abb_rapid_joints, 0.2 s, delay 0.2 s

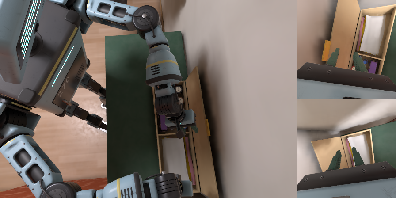R joints 111 29 -100 61 -98 68 -78, 696 -260 244, 42 -4 -91, -84 -39 -37, 35. L joints 113 5 -104 69 69 -58 2, 653 -31 253, 60 -14 -78, -77 -35 -53, 44. Torso joints 491. Base. Camera 517 -168 1039, -9 25 -96, 94 35 0
T_ROB_R: MoveAbsJ [110.5,28.6,-99.6,60.8,-97.9,67.7,-77.5], vmax, fine, tool0;
T_ROB_R: g_MoveTo 34.9;
T_ROB_L: MoveAbsJ [112.5,5.4,-103.6,69.3,69.5,-58.3,2.1], vmax, fine, tool0;
T_ROB_L: g_MoveTo 43.7;
Set_torso [491.1];
Set_base [0.0,0.0,0.0];

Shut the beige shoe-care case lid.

T_ROB_R: MoveAbsJ [115.0,28.0,-98.9,60.5,-96.0,72.1,-78.5], vmax, fine, tool0;
T_ROB_L: MoveAbsJ [114.6,9.6,-102.1,68.8,69.1,-56.5,-4.1], vmax, fine, tool0;
Set_base [-0.1,0.1,0.0];
